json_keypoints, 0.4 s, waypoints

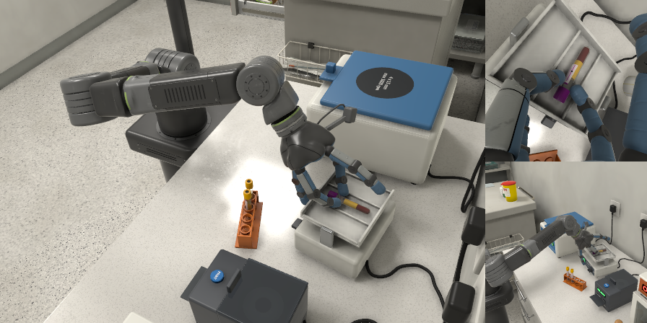R 568 -237 1020, 63 -9 -78, -14 -99 0, 13, tips 0 -13 146, 90 0 145, 2 16 146, -90 0 145. Camera 723 -769 1628, -40 61 -69, 87 48 -9
{"arm": {"points": [493.1, -227.0, 1112.8, 570.4, -221.0, 1019.9, 565.9, -253.7, 1019.8], "thumb": [0.0, -12.8, 146.3], "index": [89.8, 0.0, 144.9], "middle": [1.5, 16.2, 146.1], "ring": [-89.9, 0.0, 144.9]}}

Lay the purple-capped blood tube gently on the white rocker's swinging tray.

{"arm": {"points": [482.1, -224.8, 1159.0, 561.7, -213.2, 1067.2, 555.5, -257.6, 1067.1], "thumb": [0.0, -20.7, 146.3], "index": [110.3, 0.0, 132.2], "middle": [0.1, 20.1, 146.1], "ring": [-110.3, 0.0, 132.2]}}
